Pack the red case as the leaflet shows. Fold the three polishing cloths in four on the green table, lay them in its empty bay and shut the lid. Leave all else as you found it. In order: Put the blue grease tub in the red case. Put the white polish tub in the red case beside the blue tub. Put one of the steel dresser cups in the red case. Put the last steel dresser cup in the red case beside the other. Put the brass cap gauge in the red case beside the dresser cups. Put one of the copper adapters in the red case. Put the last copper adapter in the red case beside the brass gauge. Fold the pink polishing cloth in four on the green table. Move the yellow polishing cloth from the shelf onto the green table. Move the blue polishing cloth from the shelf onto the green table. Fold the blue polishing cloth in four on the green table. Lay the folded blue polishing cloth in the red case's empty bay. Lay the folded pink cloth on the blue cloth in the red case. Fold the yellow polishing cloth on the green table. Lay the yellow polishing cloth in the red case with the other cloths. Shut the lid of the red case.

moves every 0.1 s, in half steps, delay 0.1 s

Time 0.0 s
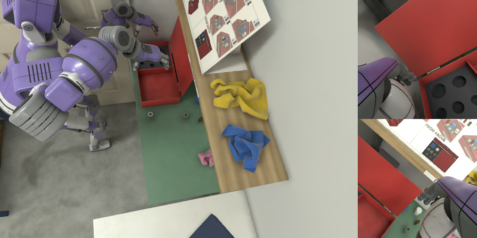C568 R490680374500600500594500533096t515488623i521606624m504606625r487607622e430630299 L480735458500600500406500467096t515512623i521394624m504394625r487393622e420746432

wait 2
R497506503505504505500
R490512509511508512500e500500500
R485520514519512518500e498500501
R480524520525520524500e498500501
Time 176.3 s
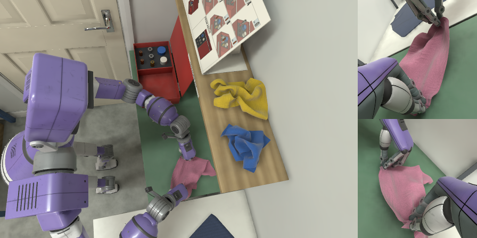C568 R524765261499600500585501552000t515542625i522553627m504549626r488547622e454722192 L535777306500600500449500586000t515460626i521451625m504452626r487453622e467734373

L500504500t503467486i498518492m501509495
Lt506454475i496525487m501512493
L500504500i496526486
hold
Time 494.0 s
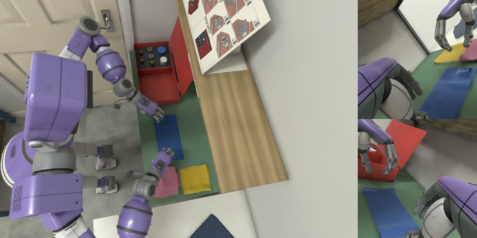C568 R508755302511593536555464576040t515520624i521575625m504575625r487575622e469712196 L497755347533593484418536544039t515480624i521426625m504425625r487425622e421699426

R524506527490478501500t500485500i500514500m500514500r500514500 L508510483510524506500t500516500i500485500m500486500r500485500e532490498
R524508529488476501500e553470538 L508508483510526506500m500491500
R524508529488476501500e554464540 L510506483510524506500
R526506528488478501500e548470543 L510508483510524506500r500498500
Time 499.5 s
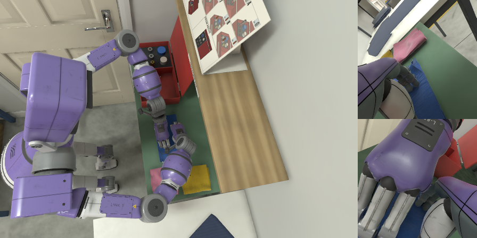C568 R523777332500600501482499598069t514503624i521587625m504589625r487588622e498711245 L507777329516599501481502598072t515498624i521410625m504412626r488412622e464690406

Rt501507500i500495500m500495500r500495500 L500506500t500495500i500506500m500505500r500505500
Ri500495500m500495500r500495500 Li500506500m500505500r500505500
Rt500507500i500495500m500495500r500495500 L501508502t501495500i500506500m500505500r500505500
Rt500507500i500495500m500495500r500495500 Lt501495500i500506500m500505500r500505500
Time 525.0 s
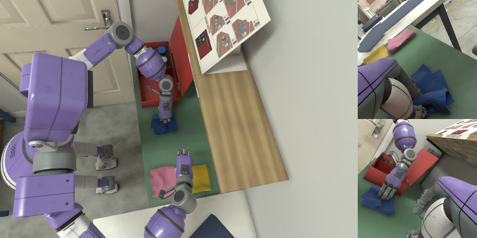C568 R526737294504593538509462592029t515525624i521569625m504569625r487569622e476702198 L507776356500600497494503600000t515465625i521450625m504450625r487453622e457687412

Lt506458478i498523488m501511494
Li497523488
hold
Lt506459477i497525487m502512493
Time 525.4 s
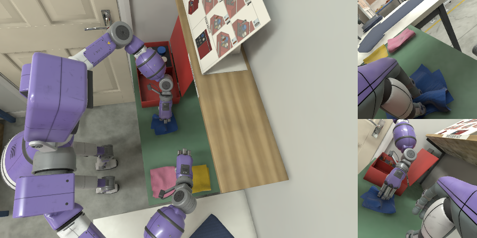C568 R526737294504593538509462592029t515525624i521569625m504569625r487569622e476702198 L506776356500600497494503600000t515463625i521450626m502450625r488453622e457687412

hold
hold
hold
L498508501
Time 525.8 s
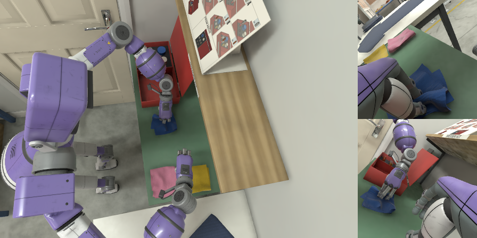C568 R526737294504593538509462592029t515525624i521569625m504569625r487569622e476702198 L507776356500600497494503600000t516463625i522450626m508450625r488453622e457687412

hold
L498506501
hold
hold
hold
L498508501
hold
L498506501
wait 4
L498508501
hold
hold
L498502501
L498498501
L499488498
L501478496e495492503
L501472496e491496506
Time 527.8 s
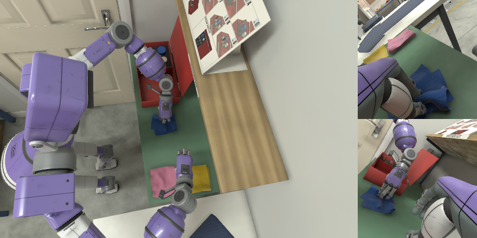C568 R526737294504593538509462592029t515525624i521569625m504569625r487569622e476702198 L506775356500600497494503600000t516463625i522450626m508450625r488453622e456685413

L499472498e491492506
L501472498e495486503
L501472496502500499500e495486503
L501480498e500490500
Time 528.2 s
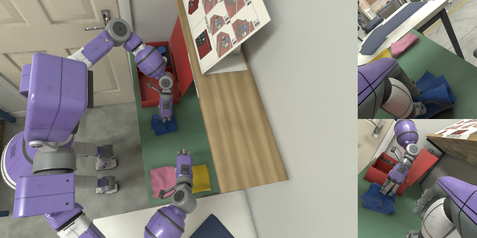C568 R526737294504593538509462592029t515525624i521569625m504569625r487569622e476702198 L507768355500600497494503600000t516463625i522450626m508450625r488453622e455683414

L499488498
hold
L500498500
hold
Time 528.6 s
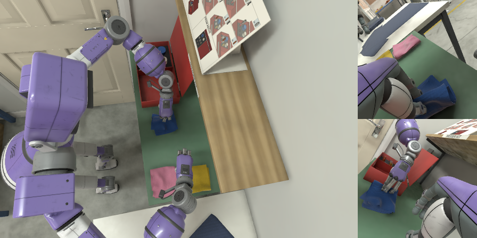C568 R526737294504593538509462592029t515525624i521569625m504569625r487569622e476702198 L507766355500600498494502600000t516463625i522450626m508450625r488453622e454682414

hold
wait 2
L500496500498500501500
L498488501
L498476501496498501500
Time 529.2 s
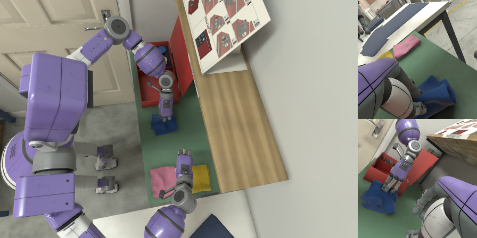C568 R526737294504593538509462592029t515525624i521569625m504569625r487569622e476702198 L507765355500600497494503600000t516463625i522450626m508450625r488453622e454682414

L496466499494496500500
L496462499494496500500
L497460503494496500500
L496462507494496500500
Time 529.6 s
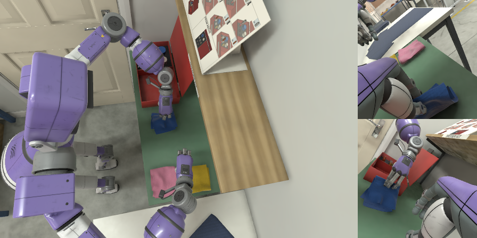C568 R526737294504593538509462592029t515525624i521569625m504569625r487569622e476702198 L506758355500600493491507599000t516463625i522450626m508450625r488453622e450679417

L495462514494496500500
L496464517494498500500
L497466521496498499500
L495468522496498501500
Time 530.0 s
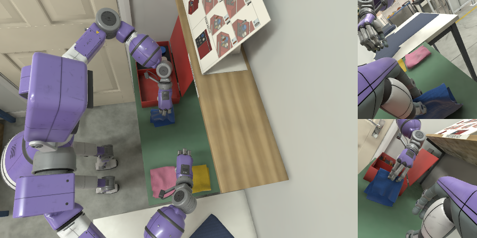C568 R526737294504593538509462592029t515525624i521569625m504569625r487569622e476702198 L505749358502599488489512599000t516463625i522450626m508450625r488453622e444678420

L495470520496498501500
L498476517
L499486511498498501500
L499494504
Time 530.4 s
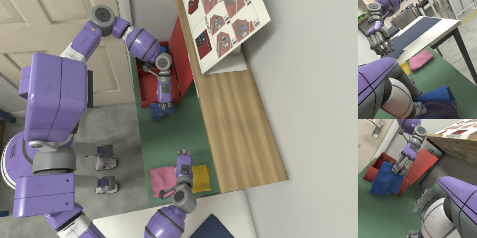C568 R526737294504593538509462592029t515525624i521569625m504569625r487569622e476702198 L504744362501599486488514598000t516463625i522450626m508450625r488453622e441677421

L501498502
hold
hold
hold
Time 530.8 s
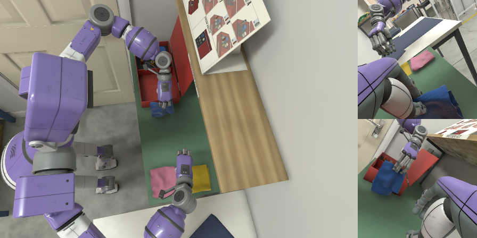C568 R526737294504593538509462592029t515525624i521569625m504569625r487569622e476702198 L504744362501599486487514598000t516463625i522450626m508450625r488453622e440677421

hold
hold
hold
hold
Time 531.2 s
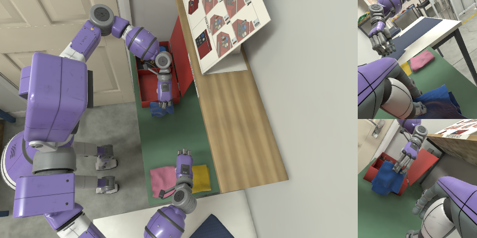C568 R526737294504593538509462592029t515525624i521569625m504569625r487569622e476702198 L504744362501599486487514598000t516463625i522450626m508450625r488453622e440677421

hold
hold
hold
hold
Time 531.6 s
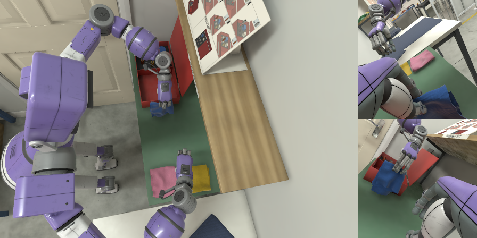C568 R526737294504593538509462592029t515525624i521569625m504569625r487569622e476702198 L504744362501599486487514598000t516463625i522450626m508450625r488453622e440677421

hold
hold
hold
hold
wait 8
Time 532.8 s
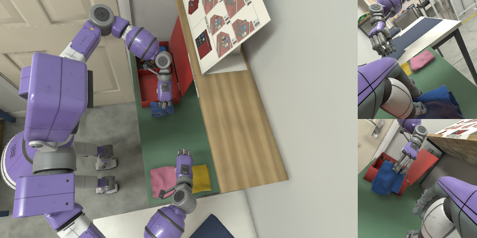C568 R526737294504593538509462592029t515525624i521569625m504569625r487569622e476702198 L504744362501599486487514598000t516463625i522450626m508450625r488453622e440677421

hold
hold
hold
hold
hold
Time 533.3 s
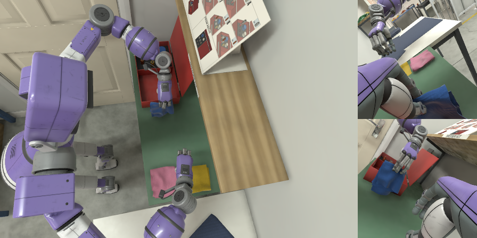C568 R526737294504593538509462592029t515525624i521569625m504569625r487569622e476702198 L504744362501599486487514598000t516463625i522450626m508450625r488453622e440677421

hold
hold
hold
hold
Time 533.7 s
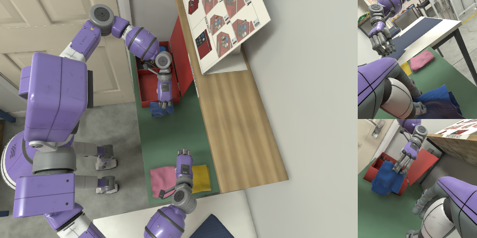C568 R526737294504593538509462592029t515525624i521569625m504569625r487569622e476702198 L504744362501599486487514598000t516463625i522450626m508450625r488453622e440677421

hold
hold
hold
hold
hold
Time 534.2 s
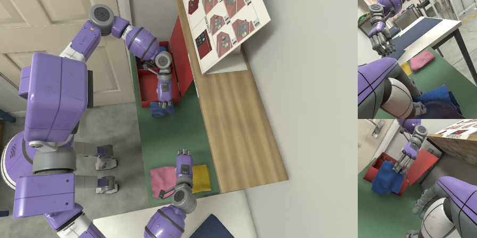C568 R526737294504593538509462592029t515525624i521569625m504569625r487569622e476702198 L504744362501599486487514598000t516463625i522450626m508450625r488453622e440677421

hold
hold
hold
hold
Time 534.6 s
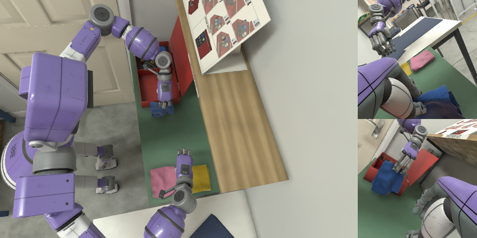C568 R526737294504593538509462592029t515525624i521569625m504569625r487569622e476702198 L504744362501599486487514598000t516463625i522450626m508450625r488453622e440677421

hold
hold
hold
hold
hold
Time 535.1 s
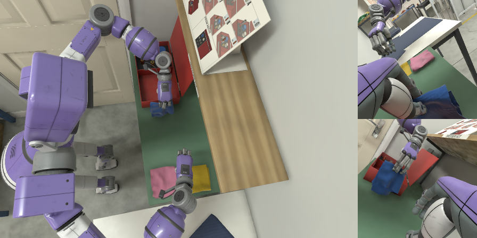C568 R526737294504593538509462592029t515525624i521569625m504569625r487569622e476702198 L504744362501599486487514598000t516463625i522450626m508450625r488453622e440677421

hold
hold
hold
hold
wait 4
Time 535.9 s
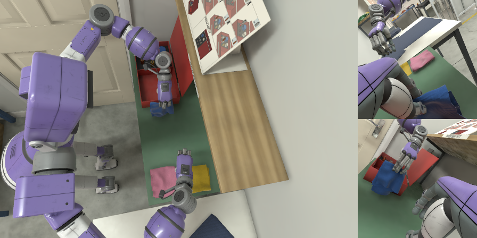C568 R526737294504593538509462592029t515525624i521569625m504569625r487569622e476702198 L504744362501599486487514598000t516463625i522450626m508450625r488453622e440677421

hold
hold
hold
hold
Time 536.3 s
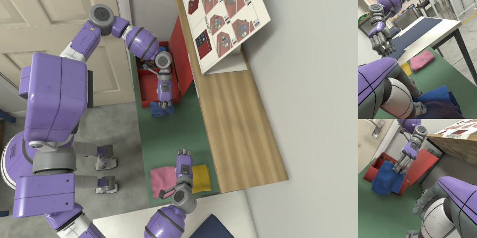C568 R526737294504593538509462592029t515525624i521569625m504569625r487569622e476702198 L504744362501599486487514598000t516463625i522450626m508450625r488453622e440677421

hold
hold
hold
hold
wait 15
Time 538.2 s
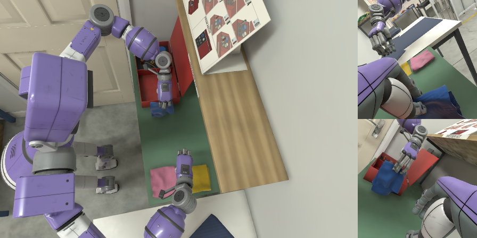C568 R526737294504593538509462592029t515525624i521569625m504569625r487569622e476702198 L504744362501599486487514598000t516463625i522450626m508450625r488453622e440677421

hold
hold
hold
hold
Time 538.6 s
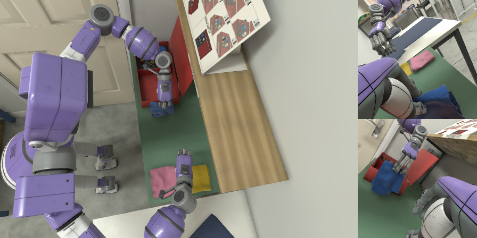C568 R526737294504593538509462592029t515525624i521569625m504569625r487569622e476702198 L504744362501599486487514598000t516463625i522450626m508450625r488453622e440677421

hold
hold
hold
hold
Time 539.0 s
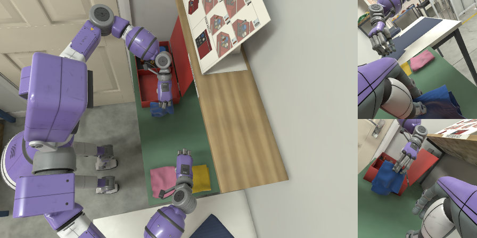C568 R526737294504593538509462592029t515525624i521569625m504569625r487569622e476702198 L504744362501599486487514598000t516463625i522450626m508450625r488453622e440677421

hold
hold
hold
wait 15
L498500509
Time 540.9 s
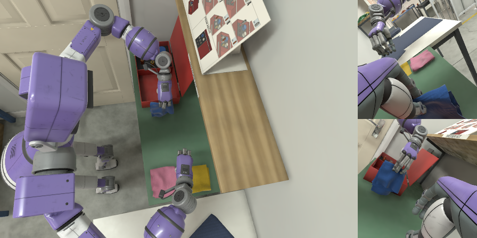C568 R526737294504593538509462592029t515525624i521569625m504569625r487569622e476702198 L504744362501599486487514598000t516463625i522450626m508450625r488453622e440677421

L495502520499498498500
L493504537498498499500
L490506550498498499500
L490508556498498501500
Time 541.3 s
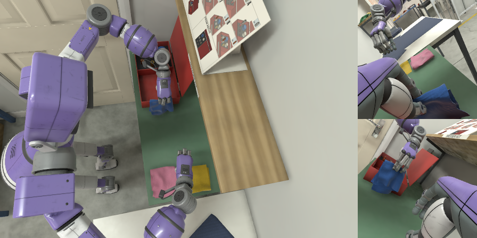C568 R526737294504593538509462592029t515525624i521569625m504569625r487569622e476702198 L503745371503599485486516598000t516463625i522450626m508450625r488453622e436679423

L488508559498496501500
L488508559
L490510558498498499500
L491516554
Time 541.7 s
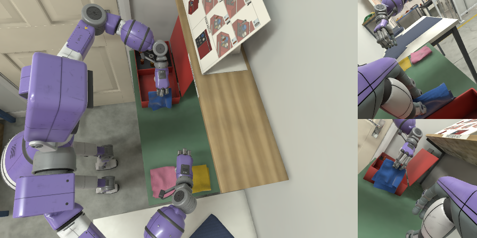C568 R526737294504593538509462592029t515525624i521569625m504569625r487569622e476702198 L501746382503599483484517597000t515463625i522450626m508450625r488453622e431681425

L490522550502500499500
L491526544504500501500e496498501
L492528541
L494528541502500501500
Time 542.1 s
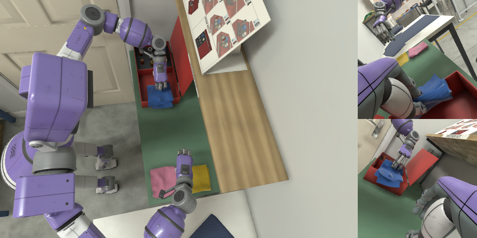C568 R526737294504593538509462592029t515525624i521569625m504569625r487569622e476702198 L499751392503599484484516597000t515463625i522450626m508450625r488453622e429682425

L494530541504500501500
L493530537504500501500
L494528533504500501500
L495528528506500500500
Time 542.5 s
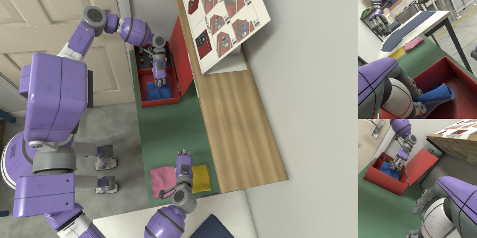C568 R526737294504593538509462592029t515525624i521569625m504569625r487569622e476702198 L498758400503599487484514598000t515463625i522450626m508450625r488453622e430684425

L496528526507500502500
L496528524507500502500
L495524522506500500500
L496518516506500500500
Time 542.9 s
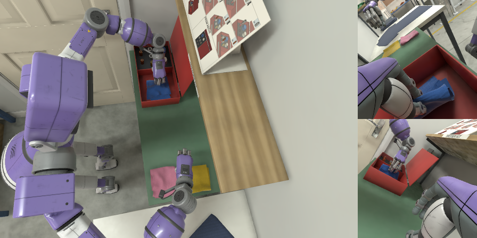C568 R526737294504593538509462592029t515525624i521569625m504569625r487569622e476702198 L497764406502600491484509598000t515463625i522450626m508450625r488453622e432686425

L498512509
hold
L501502502
hold
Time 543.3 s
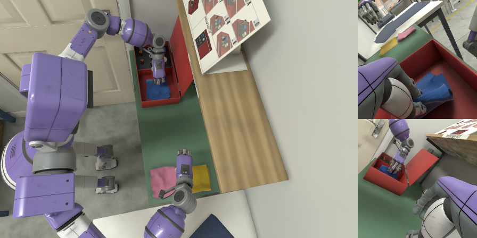C568 R526737294504593538509462592029t515525624i521569625m504569625r487569622e476702198 L497765407501600493484507598000t515463625i522450626m508450625r488453622e432686425

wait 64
L501504502502500499500
L499506504
L499508504502500501500
L500508506
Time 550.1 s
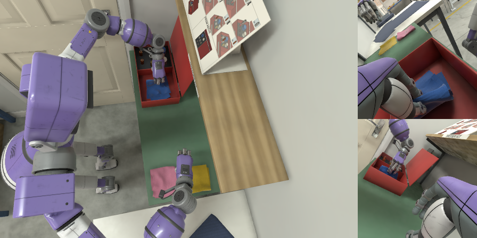C568 R526737294504593538509462592029t515525624i521569625m504569625r487569622e476702198 L497767408501600494484506598000t515463625i522450626m508450625r488453622e432687424

L500510506
L500510506502498499500
L500510506
L497510505504500501500
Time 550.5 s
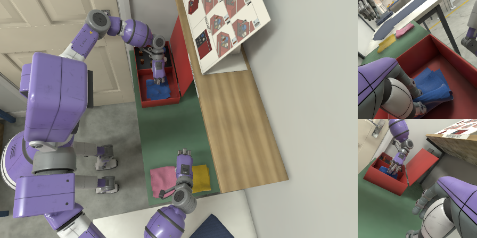C568 R526737294504593538509462592029t515525624i521569625m504569625r487569622e476702198 L496769409501600496483505598000t515463625i522450626m508450625r488453622e433687424

L499508504
L499506504
hold
L501502502
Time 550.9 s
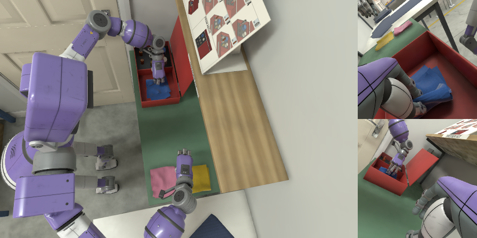C568 R526737294504593538509462592029t515525624i521569625m504569625r487569622e476702198 L496770410501600497483503599000t515463625i522450626m508450625r488453622e433688424

hold
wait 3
Lt504464482i497520490m497509494r500497500
Lt502485493i499502497m496497498r499489501
Lt500507499i499485500m498486500r499480500
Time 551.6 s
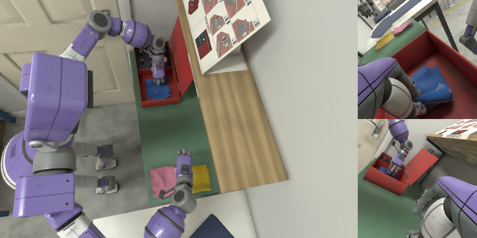C568 R526737294504593538509462592029t515525624i521569625m504569625r487569622e476702198 L496770410501600497483503599000t515461624i521447625m505446625r487446622e433688424

Lt500515500i499482500m499482500r500480500
Lt500520502i500480500m499484501r501487499
Lt500511501i500490500m499492500r501494499
Lt500503500i500497500
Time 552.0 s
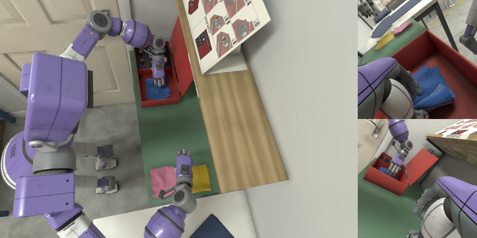C568 R526737294504593538509462592029t515525624i521569625m504569625r487569622e476702198 L496770410501600497483503599035t515478624i521428625m504429625r488430622e433688424

Li500501500r500499500
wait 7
L500496500
L498492501
L499488502
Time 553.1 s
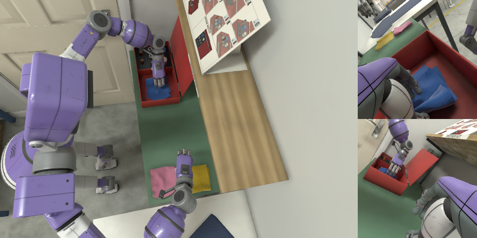C568 R526737294504593538509462592029t515525624i521569625m504569625r487569622e476702198 L496769410501600497483503599034t515478624i521429625m504429625r488429621e433687424

L499484504
L500478506
L498476507
L498470501
